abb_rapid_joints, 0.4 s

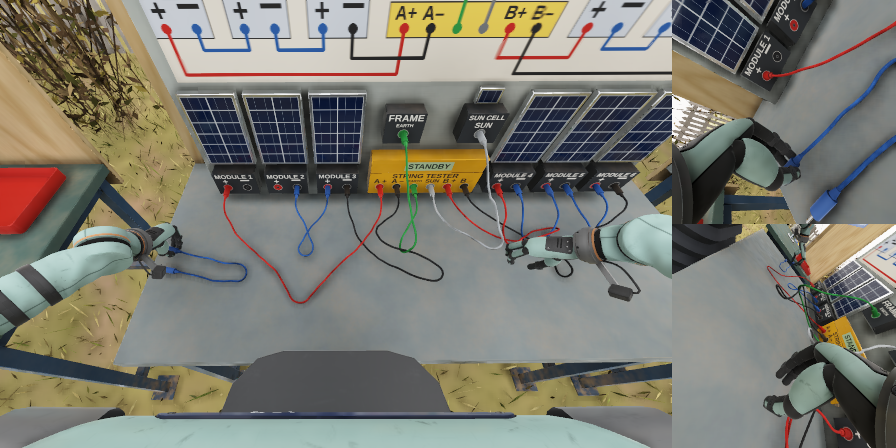R joints -1 83 -24 102 124 -48 -61, 350 -410 86, 13 -6 -99, 42 91 0, 26, tips 13 20 105, 18 58 105, 3 59 106. L joints 6 69 -32 107 44 -48 46, 411 396 43, 7 15 -99, -98 19 -4, 8, tips 12 -27 104, 18 -48 106, 3 -49 105. Torso joints 390. Base. Head 0 54. Camera 72 0 632, 57 0 -82, 0 -100 0
T_ROB_R: MoveAbsJ [-0.6,82.6,-24.0,101.9,124.5,-48.2,-60.9], vmax, fine, tool0;
T_ROB_R: g_MoveTo 26.0;
T_ROB_R: Set_thumb [13.0,19.9,104.6];
T_ROB_R: Set_index [17.6,58.3,105.1];
T_ROB_R: Set_middle [3.4,58.7,105.6];
T_ROB_L: MoveAbsJ [6.2,68.9,-31.8,107.3,43.5,-48.1,46.1], vmax, fine, tool0;
T_ROB_L: g_MoveTo 8.5;
T_ROB_L: Set_thumb [12.3,-27.3,104.1];
T_ROB_L: Set_index [18.3,-47.7,105.9];
T_ROB_L: Set_middle [3.4,-49.0,105.0];
Set_torso [390.2];
Set_base [0.0,0.0,0.0];
Set_head [-0.1,54.1];

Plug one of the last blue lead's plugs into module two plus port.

T_ROB_R: MoveAbsJ [-0.5,82.5,-24.0,101.9,124.5,-48.3,-60.9], vmax, fine, tool0;
T_ROB_R: g_MoveTo 25.5;
T_ROB_R: Set_thumb [13.2,20.8,104.2];
T_ROB_R: Set_index [18.3,58.5,105.0];
T_ROB_R: Set_middle [4.2,58.7,105.6];
T_ROB_L: MoveAbsJ [18.1,79.5,-38.2,113.1,66.1,-43.7,24.9], vmax, fine, tool0;
T_ROB_L: g_MoveTo 0.0;
T_ROB_L: Set_thumb [15.3,-45.7,97.3];
T_ROB_L: Set_index [16.4,-34.4,100.7];
T_ROB_L: Set_middle [4.0,-44.4,102.8];
Set_base [0.1,0.0,0.0];
